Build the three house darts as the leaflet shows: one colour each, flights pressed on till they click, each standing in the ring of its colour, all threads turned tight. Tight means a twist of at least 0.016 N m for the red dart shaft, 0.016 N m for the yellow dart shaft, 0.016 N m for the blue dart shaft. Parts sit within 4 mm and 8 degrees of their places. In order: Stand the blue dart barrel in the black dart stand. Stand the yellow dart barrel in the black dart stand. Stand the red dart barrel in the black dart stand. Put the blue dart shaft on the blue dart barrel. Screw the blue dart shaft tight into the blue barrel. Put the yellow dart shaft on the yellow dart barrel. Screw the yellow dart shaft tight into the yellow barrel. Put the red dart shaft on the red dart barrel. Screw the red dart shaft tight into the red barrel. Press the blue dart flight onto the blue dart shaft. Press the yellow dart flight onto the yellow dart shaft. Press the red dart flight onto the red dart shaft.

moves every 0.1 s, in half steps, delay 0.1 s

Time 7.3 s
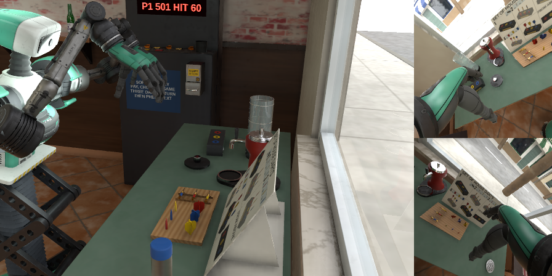C522 R459568495500600501599500484096t515488623i521606624m504606625r487607622l472604602e396578448 L448585605500600500401500516096t515512623i521394624m504394625r488393622l472396602e396588672

B540512499
B541512500
B540511500
B538511500
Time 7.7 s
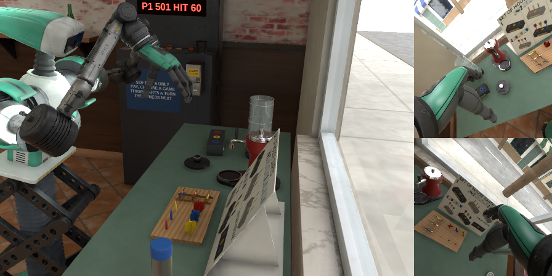C522 R475568496500600501599500483096t515488623i521606624m504606625r487607622l472604602e414578450 L465585607500600500401500516096t515512623i521394624m504394625r488393622l472396602e414588674

B536510500
B533509499
B530509499
B526508500
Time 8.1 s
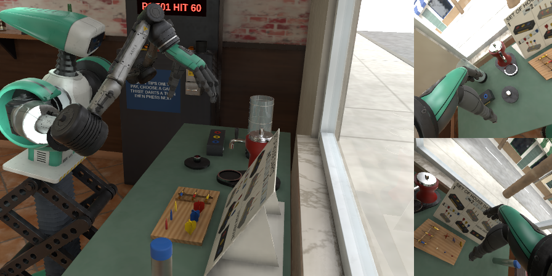C522 R493568498500600501599500483096t515488623i521606624m504606625r487607622l472604602e430578452 L483585609500600500401500516096t515512623i521394624m504394625r488393622l472396602e431588676

B521506500
B516504500
B511503500
hold
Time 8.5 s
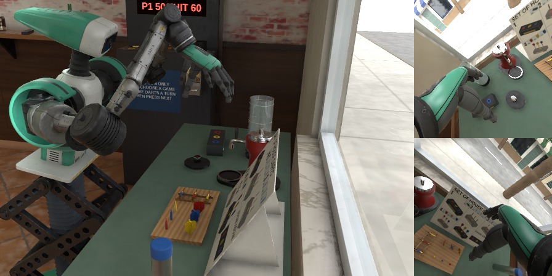C522 R502568499500600501599500483096t515488623i521606624m504606625r487607622l472604602e440578453 L492585610500600500401500516096t515512623i521394624m504394625r488393622l472396602e441588677

hold
hold
hold
hold
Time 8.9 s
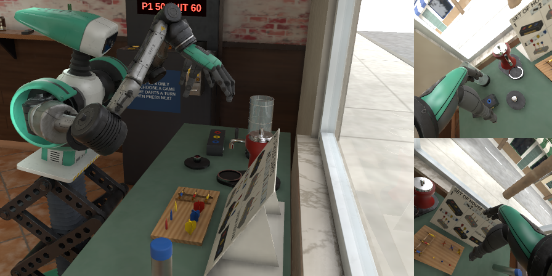C522 R502568499500600501599500483096t515488623i521606624m504606625r487607622l472604602e441578453 L492585610500600500401500516096t515512623i521394624m504394625r488393622l472396602e442588677

hold
E510512
E531538
E555566
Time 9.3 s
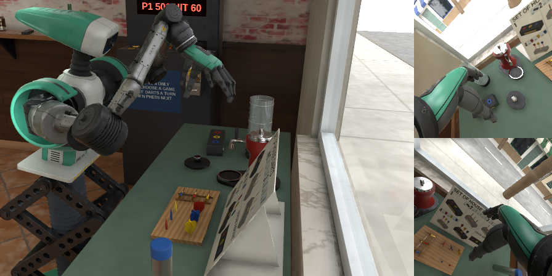C522 R502568499500600501599500483096t515488623i521606624m504606625r487607622l472604602e441578453 L492585610500600500401500516096t515512623i521394624m504394625r488393622l472396602e442588677

E568582
E562575
E541549
hold
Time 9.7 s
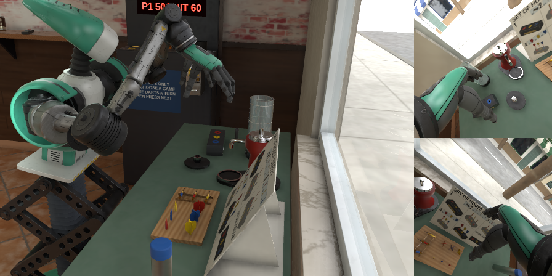C522 R502568499500600501599500483096t515488623i521606624m504606625r487607622l472604602e441578453 L492585610500600500401500516096t515512623i521394624m504394625r488393622l472396602e442588677

hold
hold
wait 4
Li499500500m500508500r500502501
Li497500500m500530494r500525500l501510505
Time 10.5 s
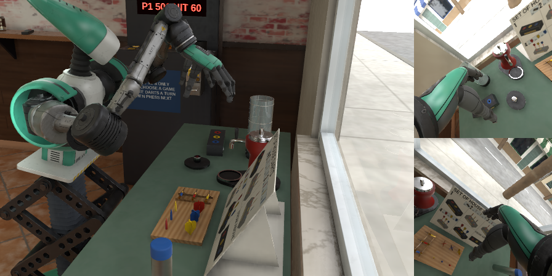C522 R502568499500600501599500483096t515488623i521606624m504606625r487607622l472604602e441578453 L492585610500600500401500516096t515512623i521394624m504394625r488393622l472396602e442588677

Li495500500m501553474r501555484l504540505
Li495500500m502551453r502559458l507562483
Lm502530457r502538446l506552457
Lm501509475r501513462l503524456
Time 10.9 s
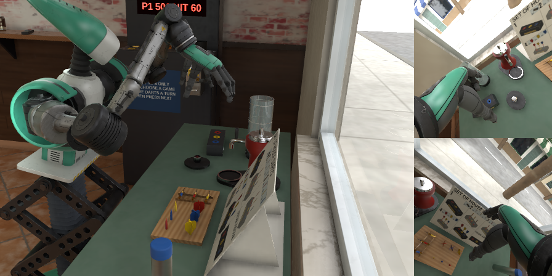C522 R502568499500600501599500483096t515488623i521606624m504606625r487607622l472604602e441578453 L492585610500600500401500516080t515512623i517395624m505438610r488436615l474423610e442588677

Lr501502484l500502475
Lr500500496l500499491
Ll500500496
R498498499 Lt500498501i500508502r500500499
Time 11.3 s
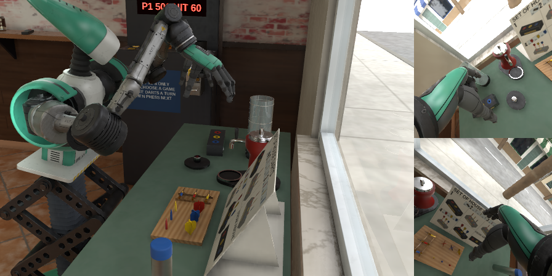C522 R502568499500600501599500483096t515488623i521606624m504606625r487607622l472604602e441578453 L492585610500600500401500516072t515512623i515395624m506456575r490460567l478461562e442588677

R492498493e489494490 L498504493502500501500t500493502i500513502
R482500481e473490475 L497512486504500499500t500488501i500516501
R464500459e446482455 L495520473507500498500t500487501i500512500
R446498442e421478442 L493526461510500497500t500490500i500510500l501500500e533504480
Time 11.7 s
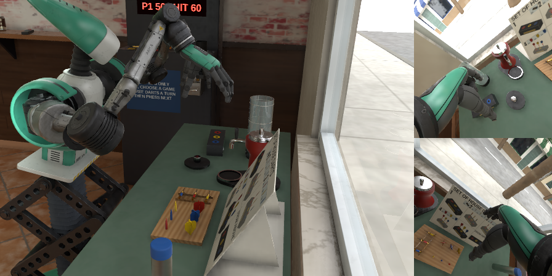C522 R500568498500600501599500483096t515488623i521606624m504606625r487607622l472604602e438576451 L492586609500600501401500516060t515507624i515408626m506456575r490460566l478461560e443588677

R436498430e404482437 L491532448514502497500i500512500e542496473
R430498424e403496446 L490538439516502497500t500497498i500512500e549486465
R427500420e410512455 L491544431518502496500t500492500i500511500e556480456
R429500421e413520464 L490548426518502496500t500489500i500512500e557470448
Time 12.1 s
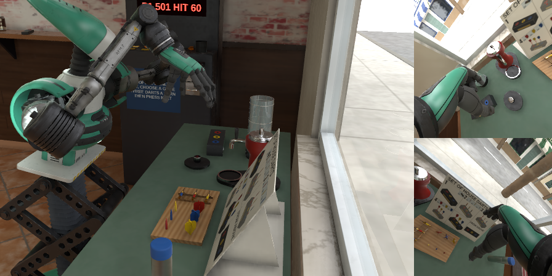C522 R487568483501600501599499483096t515488623i521606624m504606625r487607622l472604602e419574438 L490594599502599511401500517042t515496625i515422626m506456575r490460566l479461560e452588671

R435498426e417516472 L490548426518502496500t500489500i500511500e555460441
R441498434 L490550428520502497500t500490500i500506500e556460433
R454498451 L490550428520502497500t500490500i500503500e553454424
R472500471 L489550426518502496500t500489500e547448417
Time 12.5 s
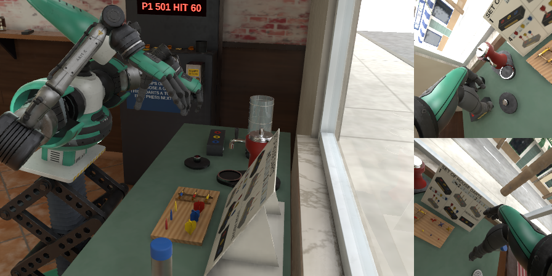C522 R472568468501600501599499483096t515488623i521606624m504606625r487607622l472604602e400578432 L489604583505596526402500518023t515483625i515435626m506456575r490460566l479461560e465580658

R488500487 L490552428518502496500t500498499i500504499e538440412
L490552428518502498500t501487497i502515496m500500498r500499498l500499498e530436400
L489552430518502498500t500496500i499500500m500500499r500499500l500500499e520440392
L489554430518502496500t500493499i500504499r500500499e511442383
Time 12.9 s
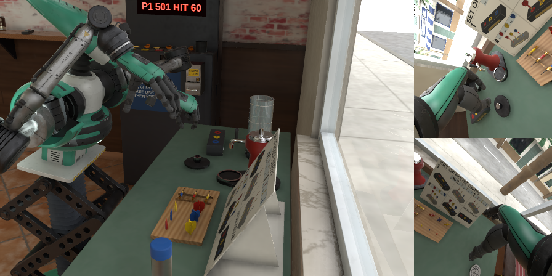C522 R468568464501600501599500483096t515488623i521606624m504606625r487607622l472604602e395578431 L487615568508591540402500519011t515474624i516440625m506456574r490460566l479461560e473568637

L489556430518502496500t500504501i499492502m500500501r500500501l500500501e502452377
R498498499 L491554431518502496500t499501501e499478379
L490556433518502498500r500500501e501512386
L490558435516502497500t500499500e500534394
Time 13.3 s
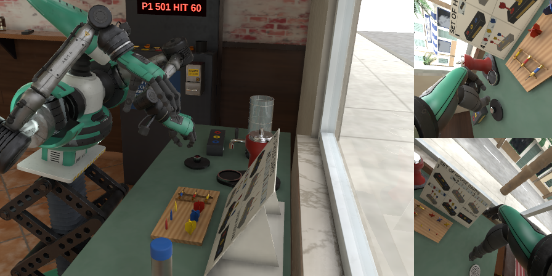C522 R468568464501600501599500483096t515488623i521606624m504606625r487607622l472604602e395578431 L485626555511585552402501519008t515470624i516440625m506456574r490460565l479461559e474558610

L489560436514502497500e504568408
L491562437514502497500e505596421
L493562444514502497500e499598434
L492562452511502498500e491592443
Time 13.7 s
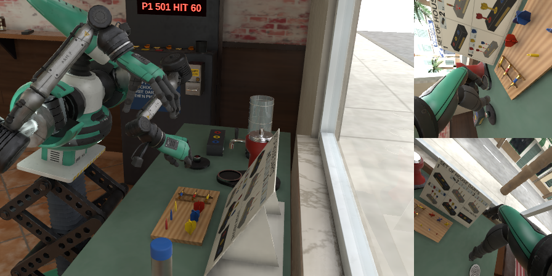C522 R468568464500600501599500483096t515488623i521606624m504606625r487607622l472604602e395578431 L483640539513576564402500520009t515470624i516437626m506456574r490460566l478461560e474572589

L493556466507502498500e488572462
L494548481505502498500e490552475
L499536491e494534487
L501528498e499526497
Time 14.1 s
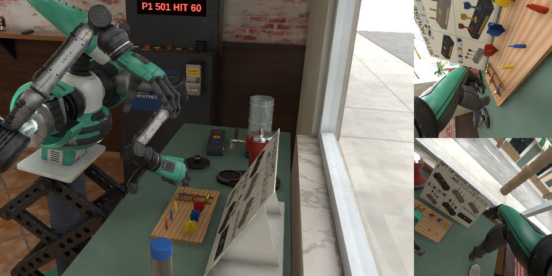C522 R468568464501600501599500483096t515488623i521606624m504606625r487607622l472604602e395578431 L482652531515571569402500521009t515470624i516437626m506456574r490460566l478461560e472588580

L500514500
hold
hold
hold
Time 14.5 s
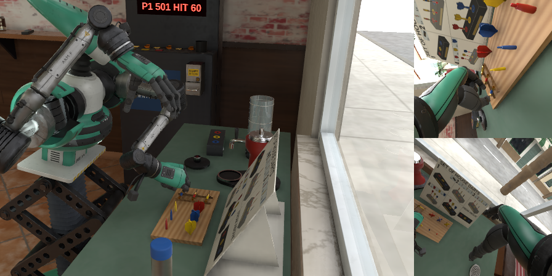C522 R468568464500600501599500483096t515488623i521606624m504606625r487607622l472604602e395578431 L482656531515571569402500521009t515470624i516437626m506456574r490460566l478461560e472591579

hold
L503506503499498502500
L507512505499496502500
L506518502e499522502
